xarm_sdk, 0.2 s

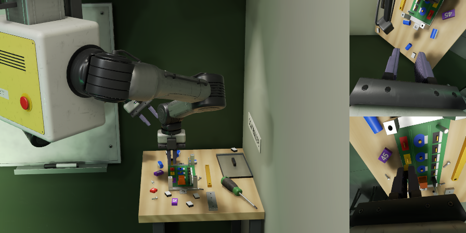R 508 37 69, 0 0 -100, 72 -70 0, 7. L 544 174 176, 38 -53 -76, -69 38 -61, 31. Base. Camera -758 -1237 884, 67 66 -34, 70 -72 -2
right.set_servo_cartesian([507.6, 36.9, 68.6, -179.9, 0.3, 45.8])
right.set_gripper_position(61)
left.set_servo_cartesian([544.1, 174.1, 176.0, -141.0, -12.9, -129.4])
left.set_gripper_position(283)
base.move(0.0, 0.0, 0.0)

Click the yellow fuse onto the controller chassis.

right.set_servo_cartesian([508.3, 36.1, 66.6, -180.0, 0.3, 45.9])
right.set_gripper_position(2)
base.move(0.1, 0.0, 0.0)
